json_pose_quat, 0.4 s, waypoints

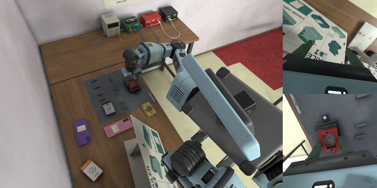R 202 -585 47, -2 2 -100, 98 -18 -2, 55. L 431 23 267, 0 0 -100, 0 100 0, 110. Base. Camera 639 82 984, -37 -47 -80, -81 59 2
{"right": {"position": [0.202, -0.585, 0.047], "rotation": [0.015, -0.768, -0.640, 0.000], "gripper": 0.055}, "left": {"position": [0.431, 0.023, 0.267], "rotation": [0.000, 0.000, 1.000, -0.001], "gripper": 0.110}, "base": [0.000, 0.000, 0.000]}

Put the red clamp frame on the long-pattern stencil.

{"right": {"position": [0.202, -0.585, 0.039], "rotation": [0.014, -0.769, -0.640, -0.001], "gripper": 0.049}}
